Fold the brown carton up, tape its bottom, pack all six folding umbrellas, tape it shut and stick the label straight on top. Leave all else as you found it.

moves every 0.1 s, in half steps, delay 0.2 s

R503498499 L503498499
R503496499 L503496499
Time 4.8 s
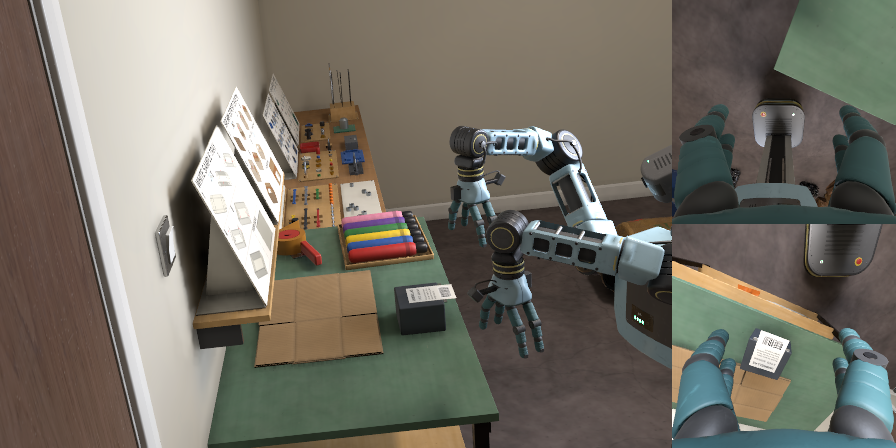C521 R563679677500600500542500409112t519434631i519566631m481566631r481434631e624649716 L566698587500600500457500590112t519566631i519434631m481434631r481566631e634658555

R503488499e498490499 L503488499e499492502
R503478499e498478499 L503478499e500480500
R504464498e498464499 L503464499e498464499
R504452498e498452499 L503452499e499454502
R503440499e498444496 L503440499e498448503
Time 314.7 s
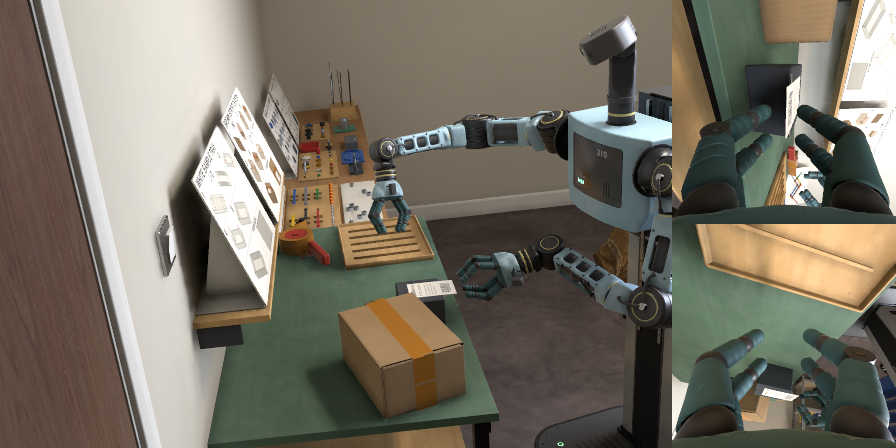C521 R517706758500593463594512532040t518472631i519528631m481527631r481472632e589655804 L558716683404526496474403499026t519521631i519479631m481479631r481521631e651709620

L500498500
hold
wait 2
L489498498i500501500
L477498495t500496499i500506499m500505499r500495499
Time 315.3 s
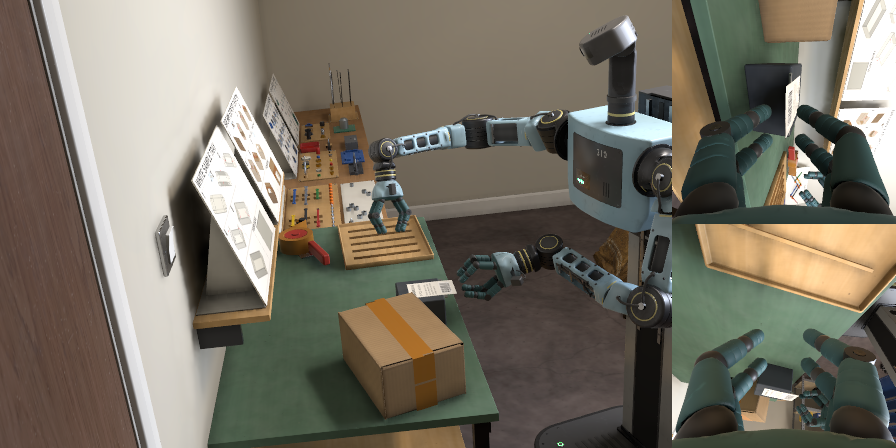C521 R517706759500593463594512532040t518472631i519528631m481527631r481472632e589655804 L558716683404526496474403499026t519521631i519479631m481479631r481521631e651709620

L467498493502502501500t500499500i500501500m500501500r500499500
L462498493t500496499i500506498m500506498r500494498
L460498492t500500501i500499500m500500501r500500501
L464498494r500501501
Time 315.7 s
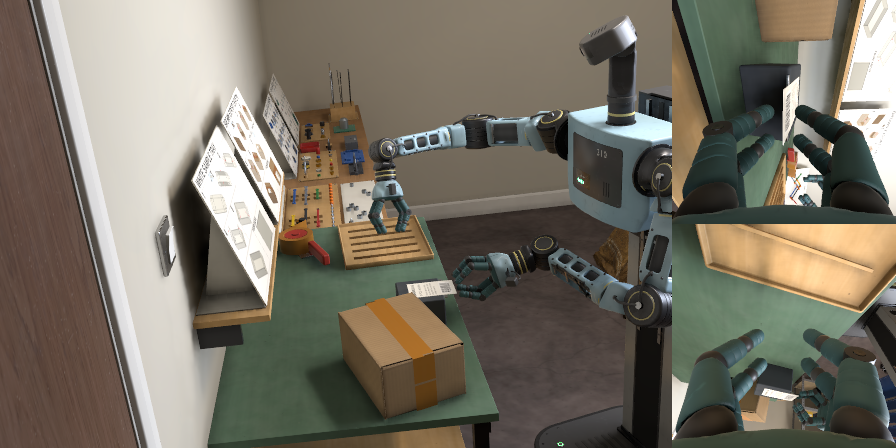C521 R517706759500593463594512532040t518472631i519528631m481527631r481472632e589655804 L553716682404526496474403499020t519519631i519482631m481482630r481518630e648709621

L475500494m500498501r500502501
L488498497t500501500
hold
hold
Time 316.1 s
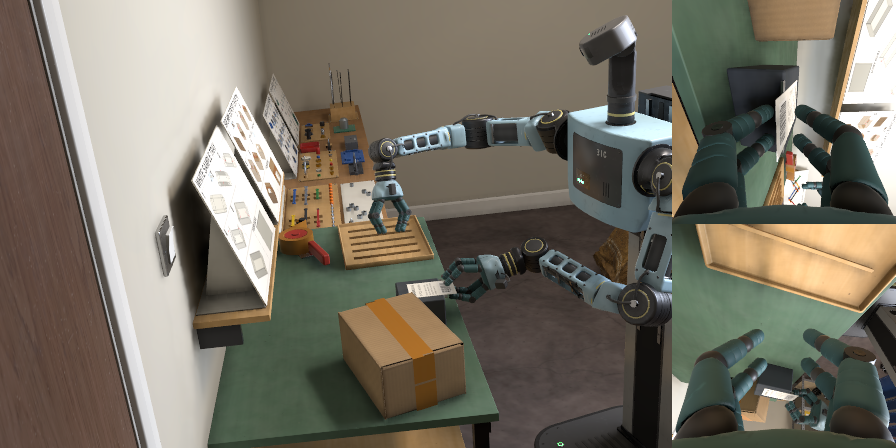C521 R517706759500593463594512532040t518472631i519528631m481527631r481472632e589655804 L548716682403526497474403499022t519519631i519481631m481481631r481519631e646708622

hold
Lt500494500i500504500m500505500r500495500
hold
Lt500494500i500504500m500505500r500495500
Lt500494500i500504500m500505500r500495500
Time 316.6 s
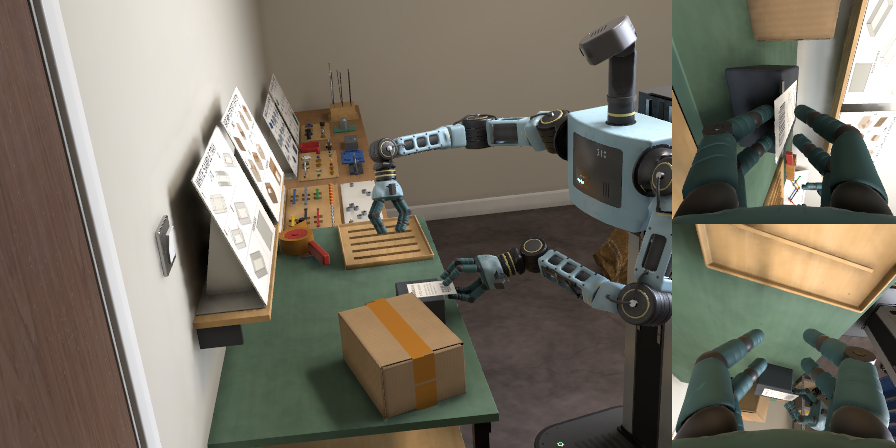C521 R517706759500593463594512532040t518472631i519528631m481527631r481472632e589655804 L548716682403526497474403499014t519514631i519484631m481485631r481515631e646708622

Lt500494500i500504500m500505500r500495500
Lt500494500i500504500m500505500r500495500
Lt500494500i500504501m500505500r500495500
Li500504501m500505500r500495500
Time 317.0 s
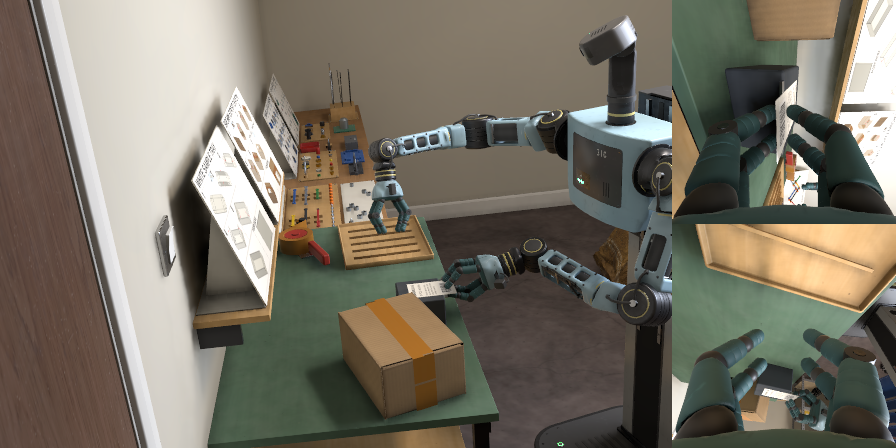C521 R517706759500593463594512532040t518472631i519528631m481527631r481472632e589655804 L548716682403526497474403499004t519508631i519488631m481489631r481510631e646708622

Li500505500m500505500r500495500
Li500506500m500501500
Lt500495498i500505498m500505498r500496498
Lt500492496i500508495m500510495r500492495
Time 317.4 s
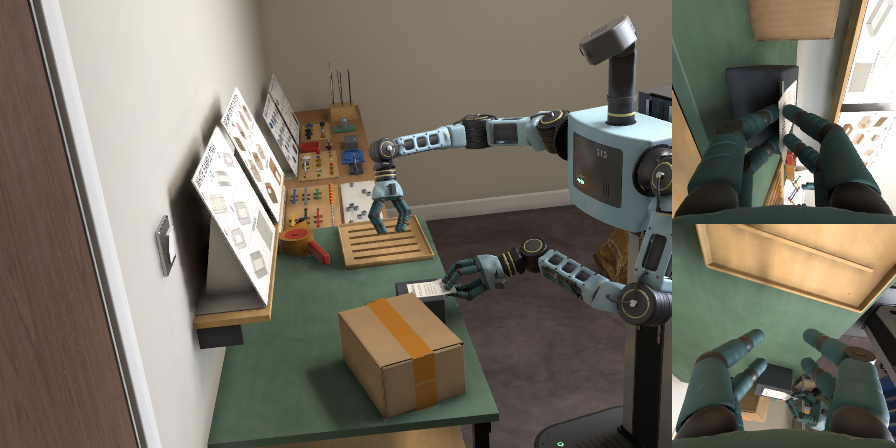C521 R517706759500593463594512532040t518472631i519528631m481527631r481472632e589655804 L548716682403526497474403499000t519506632i519492632m481492632r481507632e646708622

Lt500489494i500512493m500514492r500488493
Lt500490495m500514493
hold
Lr500490495
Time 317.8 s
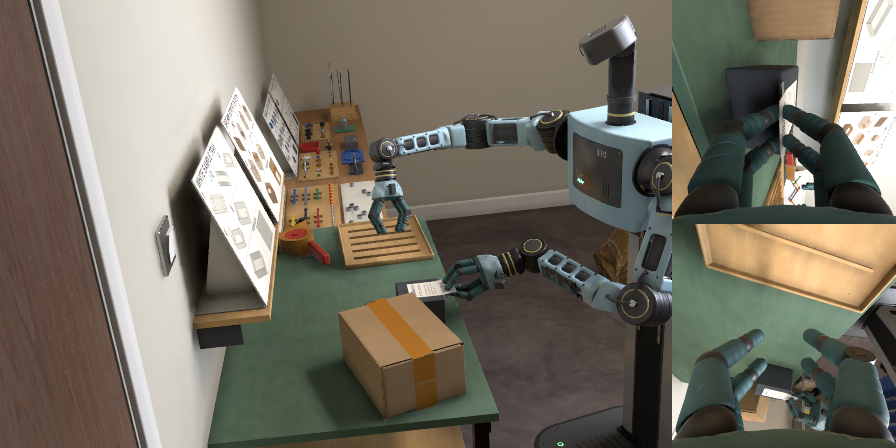C521 R517706759500593463594512532040t518472631i519528631m481527631r481472632e589655804 L547716682403526497474403499000t519504631i519492631m481493631r481505630e646708622

hold
L510494499
L517486499e500498493
L526478500
L531472500
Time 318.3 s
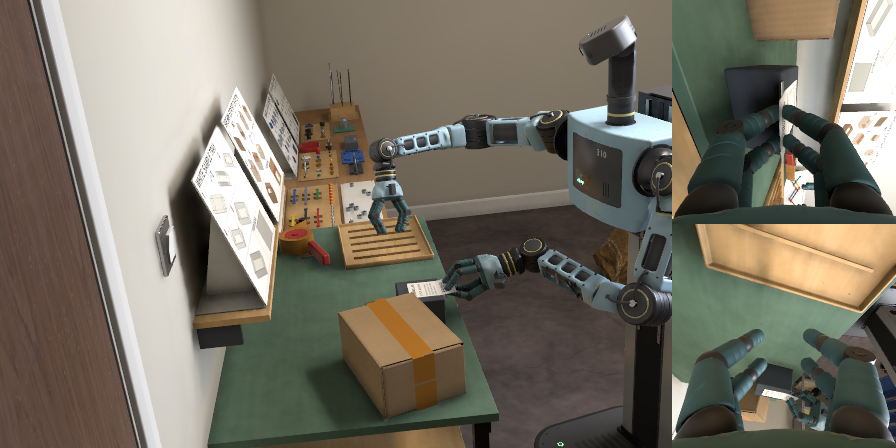C521 R517706759500593463594512532040t518472631i519528631m481527631r481472632e589655804 L549715682403526497474403499000t519504631i519492631m481494631r481505630e646708621

L532464499
L533454500
L531436500
L531420500e490496501
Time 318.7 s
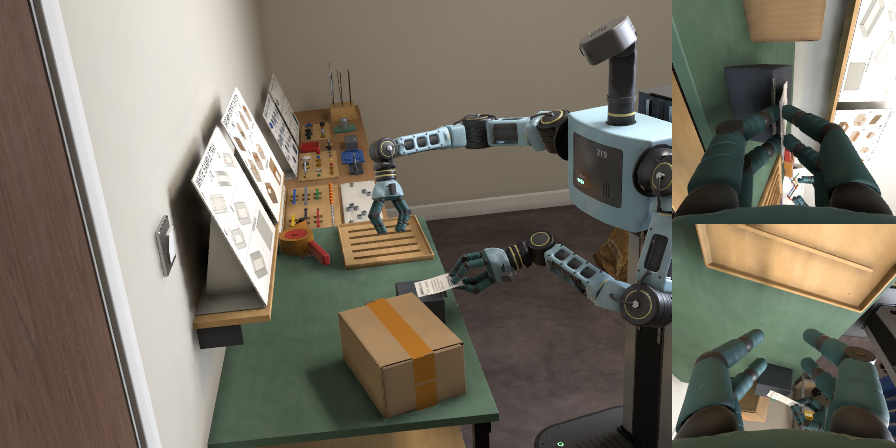C521 R517706759500593463594512532040t518472631i519528631m481527631r481472632e589655804 L554709682404526497474403499000t519504631i519492631m481494631r481505630e647708620

L528410501e482494503
L526412500
L519436500
L512464500
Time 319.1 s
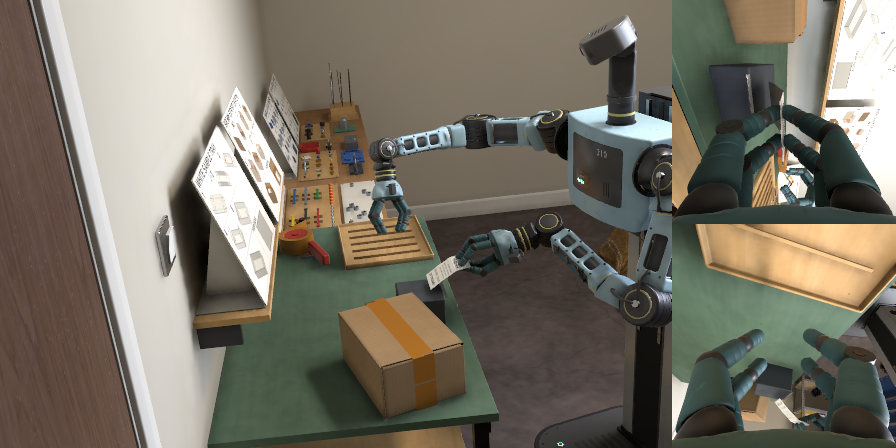C521 R517706759500593463594512532040t518472631i519528631m481527631r481472632e589655804 L558697682404526497474403499000t519504631i519492631m481494631r481505630e645708620

L506486499
hold
hold
hold
